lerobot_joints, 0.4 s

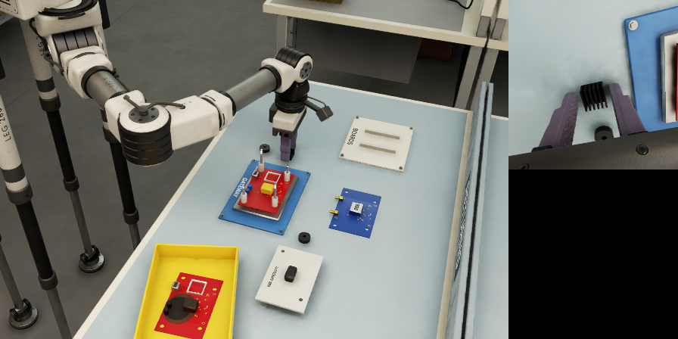R joints 26 88 -89 110 -92 91 67, 656 224 19, 0 0 -100, 28 -96 0, 37. Torso joints 627. Base. Camera 1214 -689 837, -45 63 -63, 81 59 1
{"j1.pos": 26.4, "j2.pos": 88.2, "j3.pos": -89.5, "j4.pos": 109.8, "j5.pos": -91.7, "j6.pos": 91.2, "j7.pos": 67.2, "grip.pos": 34, "t1.pos": 627.3, "forward.pos": 0.0, "left.pos": 0.0, "turn_left.pos": 0.0}

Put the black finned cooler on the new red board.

{"j1.pos": 26.4, "j2.pos": 88.1, "j3.pos": -89.5, "j4.pos": 109.7, "j5.pos": -91.8, "j6.pos": 91.2, "j7.pos": 67.2, "grip.pos": 17, "t1.pos": 627.3, "forward.pos": -0.1, "left.pos": -0.1, "turn_left.pos": 0.0}
